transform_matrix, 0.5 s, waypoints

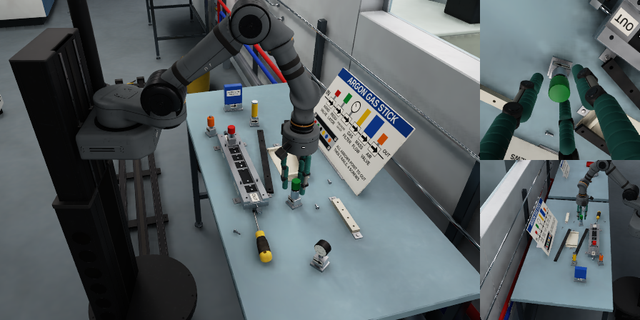R 564 -69 80, 0 0 -100, -100 -2 0, 48. Base. Camera 404 -993 846, -1 81 -59, 100 1 0
matrix: 0.017 -1.000 0.002 0.564 -1.000 -0.017 -0.001 -0.069 0.001 -0.002 -1.000 0.080; gripper: 0.048
base: 0.000 0.000 0.000

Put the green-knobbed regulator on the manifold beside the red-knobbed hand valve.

matrix: 0.017 -1.000 0.003 0.565 -1.000 -0.017 -0.001 -0.069 0.001 -0.003 -1.000 0.080; gripper: 0.000
